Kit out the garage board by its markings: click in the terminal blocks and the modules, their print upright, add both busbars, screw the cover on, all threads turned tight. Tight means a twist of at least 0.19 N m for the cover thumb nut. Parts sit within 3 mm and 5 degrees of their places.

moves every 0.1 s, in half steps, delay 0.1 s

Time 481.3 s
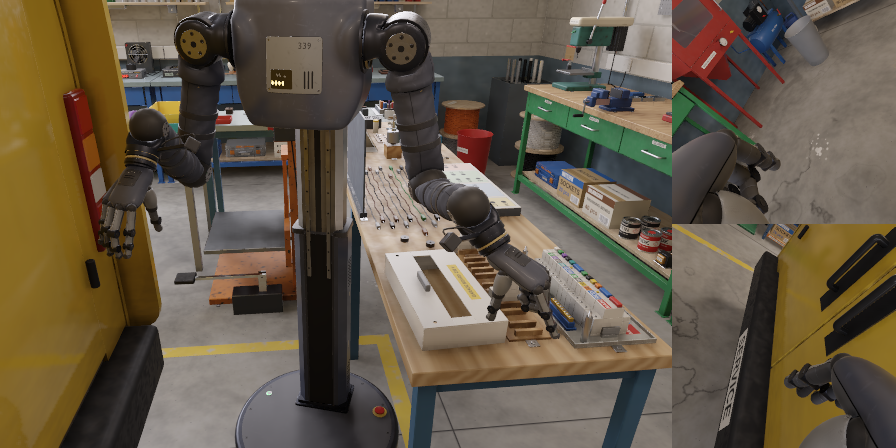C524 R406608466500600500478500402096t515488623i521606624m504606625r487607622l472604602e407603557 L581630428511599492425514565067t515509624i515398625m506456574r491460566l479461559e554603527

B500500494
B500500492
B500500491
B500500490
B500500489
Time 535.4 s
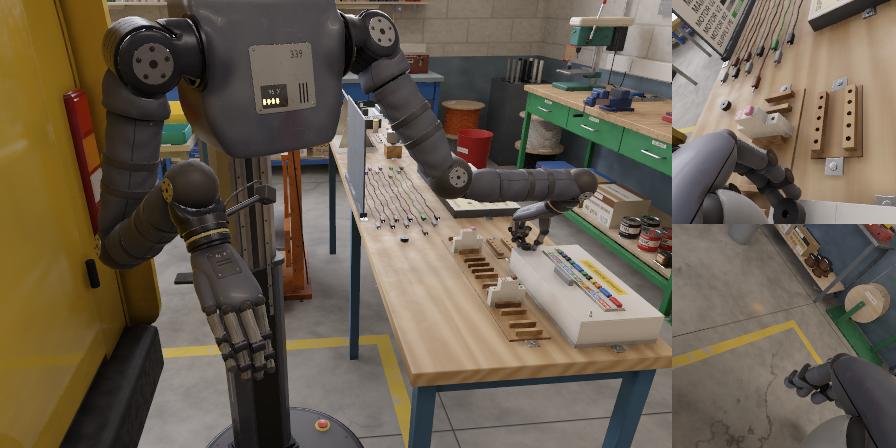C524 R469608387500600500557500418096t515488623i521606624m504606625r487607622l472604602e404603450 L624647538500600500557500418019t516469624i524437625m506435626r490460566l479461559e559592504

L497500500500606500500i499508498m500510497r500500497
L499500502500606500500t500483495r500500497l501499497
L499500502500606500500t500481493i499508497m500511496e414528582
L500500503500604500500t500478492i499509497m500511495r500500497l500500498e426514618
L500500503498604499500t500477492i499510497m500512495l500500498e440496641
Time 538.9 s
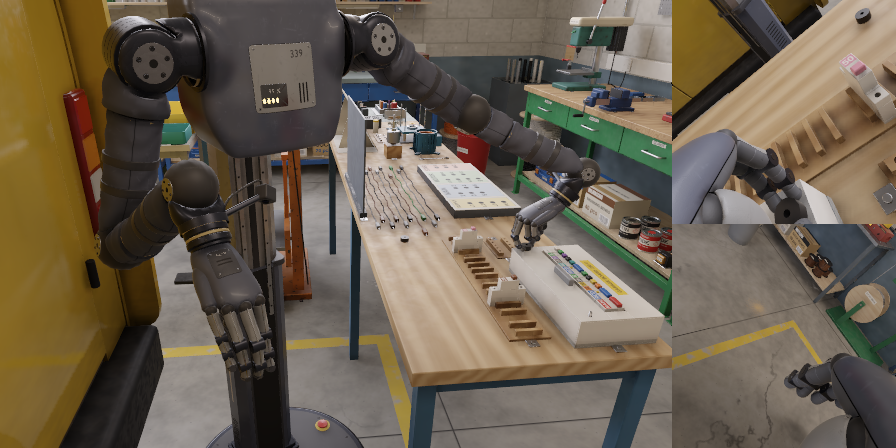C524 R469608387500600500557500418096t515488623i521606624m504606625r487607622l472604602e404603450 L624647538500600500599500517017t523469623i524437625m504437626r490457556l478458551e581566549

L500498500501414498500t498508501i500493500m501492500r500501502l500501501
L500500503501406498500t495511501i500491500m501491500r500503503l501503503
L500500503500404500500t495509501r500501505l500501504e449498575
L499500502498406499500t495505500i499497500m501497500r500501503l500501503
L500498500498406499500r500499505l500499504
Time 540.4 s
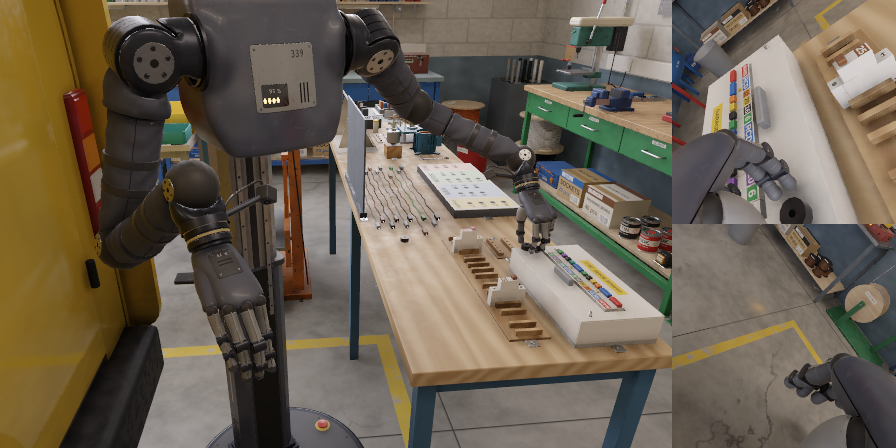C524 R470608387500600500557500418096t515488623i521606624m504606625r487607622l472604602e404603450 L624645538500600500473500596043t515482624i523424626m506424626r490460566l479461559e551566581

L434468543499496502500e424486543
L418490556500494500500e400510531
L411510558500494500500e389532513
L409520557500494500500e388542496
L412522557500494500500e391540486
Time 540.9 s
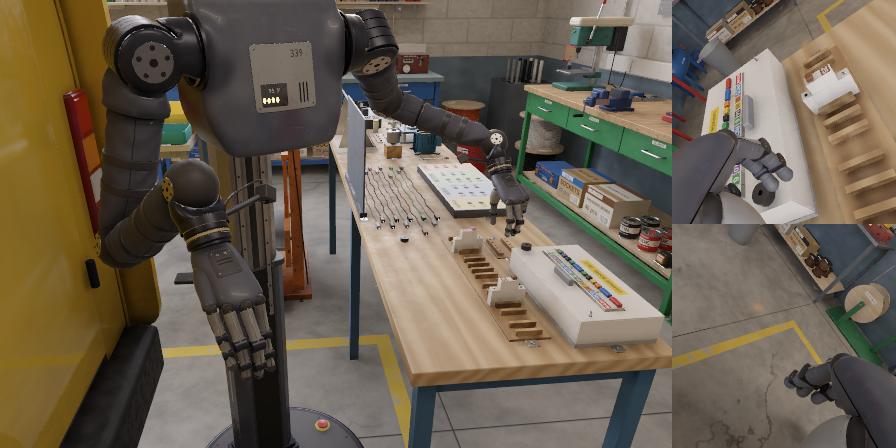C524 R469608387500600500557500418096t515488623i521606624m504606625r487607622l472604602e404603450 L607639549500600500469500595059t515490624i523416625m506416626r490460566l479461559e530565590

L412520557499494502500e398530481
L409522557499496502500e403526475
L409522557502496501500e413512478
L412520557502494501500
L411520558500494500500
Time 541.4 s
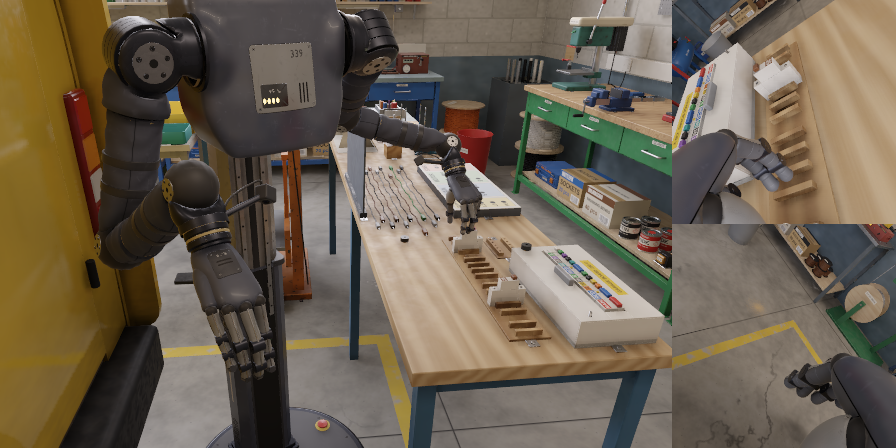C524 R469608387500600500557500418096t515488623i521606624m504606625r487607622l472604602e404603450 L582645565500600500464500593059t515490624i523416625m506416626r490460566l479461559e502573585

L411522558500494500500
L412520557
L418520553499496502500
L439522540499494502500
L462522526
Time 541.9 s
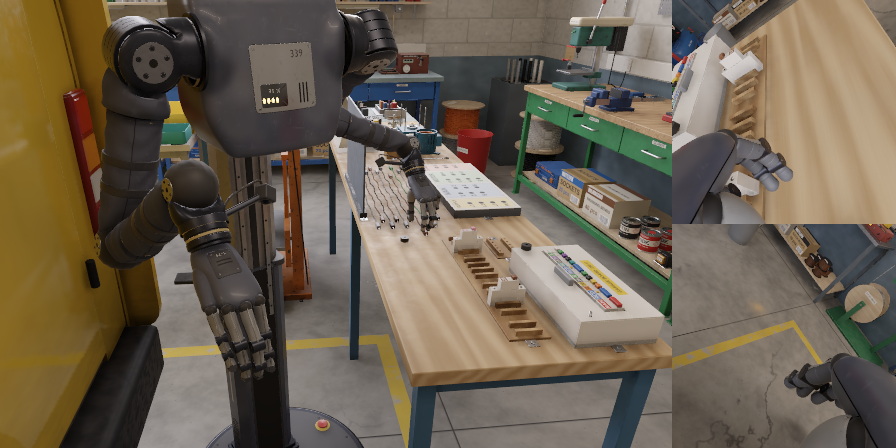C524 R469608387500600500557500418096t515488623i521606624m504606625r487607622l472604602e404603450 L558650580500600500459500591059t515490624i523416625m506416626r490460566l479461559e484569581

L482514511
hold
hold
hold
hold
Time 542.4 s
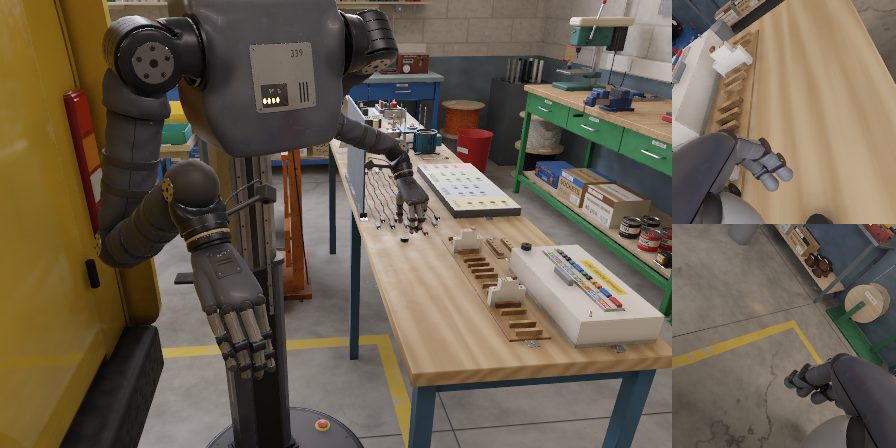C524 R469608387500600500557500418096t515488623i521606624m504606625r487607622l472604602e404603450 L552653583500600500458500591059t515490624i523416625m506416626r490460566l479461559e482569580

hold
L497518503t500490500i500508500m500509500
L496534505t500487500i500512500m500512500
L497542503501498498500t500488500i500512500m500512500
L497540500t500490500i500512500m500513500
L497530500502500501500t499491500i500512500m500512500
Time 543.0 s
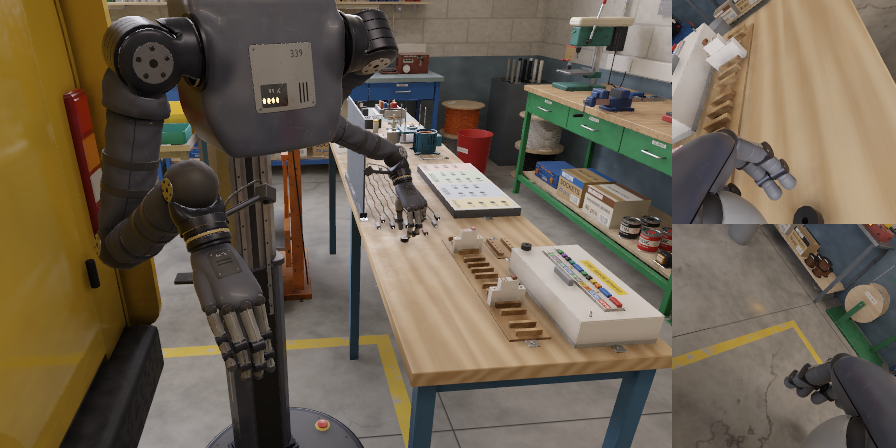C524 R469608387500600500557500418096t515488623i521606624m504606625r487607622l472604602e404603450 L552659584500600500457500590037t516479624i523427626m506427626r490460566l479461559e484572578

L500518500t499491500i500506500m500506500
L499508502t500497500i500505500m500504500
Lt500498499i500502499m500503499
L500502500t501490497i499507498m500507497r500500498l500499498
Lt502482494i499509497m500510496r500500497l501500497
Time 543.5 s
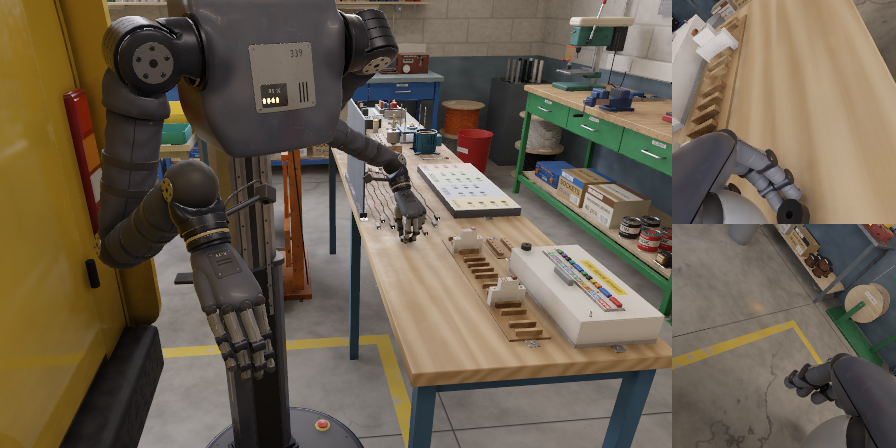C524 R469608387500600500557500418096t515488623i521606624m504606625r487607622l472604602e404603450 L551664584500600501457499590020t515472624i524437625m506437626r490460566l479461559e486574578

Ll501500497
Lt501487496i499506498m500507497r500500497l501499497
Lr500500497l501500498
L500500497l500500498
Lr500500497l500500498
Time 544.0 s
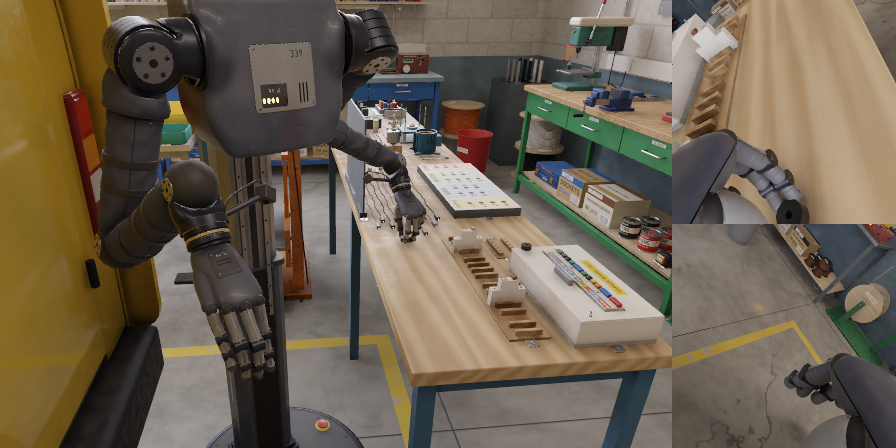C524 R469608387500600500557500418096t515488623i521606624m504606625r487607622l472604602e404603450 L551664584500600501457499590018t515471624i523438625m506438625r490460561l479460555e486574578

hold
Lr500499497l500499498
hold
L503488497500496500500
L508468491500492500500r499499498l500499499
L519460472500486500500
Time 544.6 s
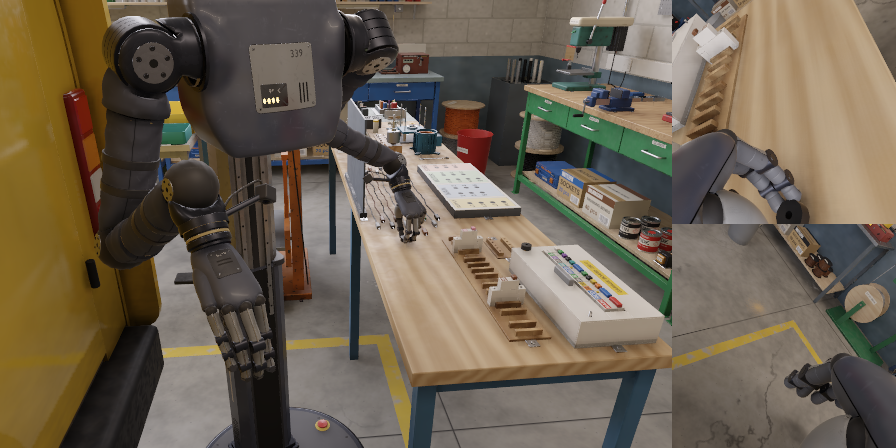C524 R469608387500600500557500418096t515488623i521606624m504606625r487607622l472604602e404603450 L552663584500600501456499590018t515471624i523438625m506438625r490459558l479460552e485574577

L539466442500482500500
L555474418500478500500r500498499l500499499
L563480411500478500500
L563482411498478499500
L561482413498478499500
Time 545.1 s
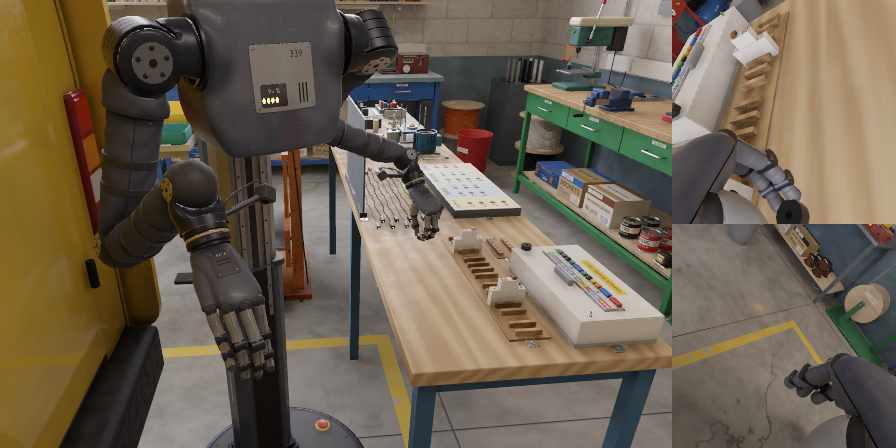C524 R469608387500600500557500418096t515488623i521606624m504606625r487607622l472604602e404603450 L563655568499600501441499581018t515471624i523438625m506438625r490457556l478458551e482574575

L558482413500478500500
L560480412500478500500
L561480413500478500500e528548461
L561482413500478500500e536546465
L560482412500478500500e547530485
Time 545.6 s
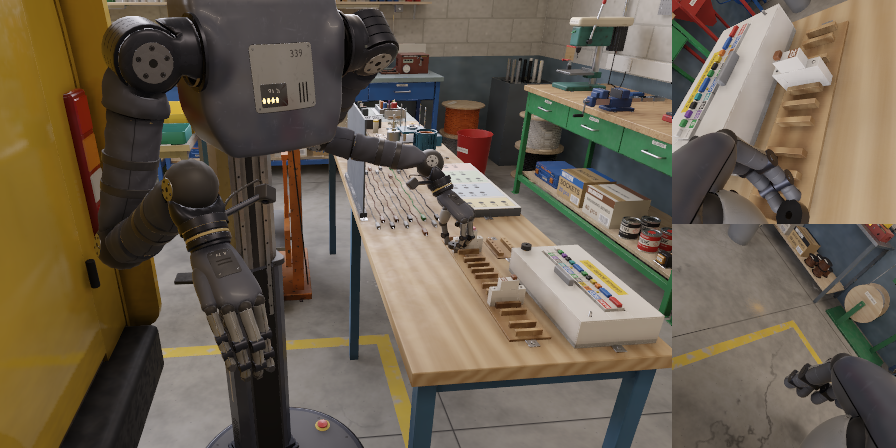C524 R469608387500600500557500418096t515488623i521606624m504606625r487607622l472604602e404603450 L580650544500600501426499567018t515471624i523438625m506438625r490457556l478458551e488584569

L560482412500478500500e559522495
L560482414500478500500e567524492
L560482414498478499500e573526486
L560482412498478499500e579524481
L560482412500478500500e578530461
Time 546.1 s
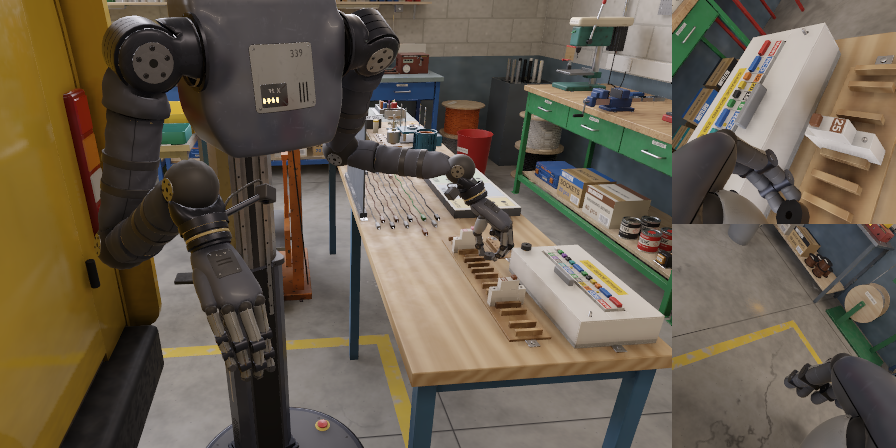C524 R469608387500600500557500418096t515488623i521606624m504606625r487607622l472604602e404603450 L597645519500600500414499551018t515471624i523438625m506438625r490457556l478458551e505591565

L561482413500478500500e570540431
L560480412500478500500
L560480412500478500500
L558482413500478500500
L558482413500480500500
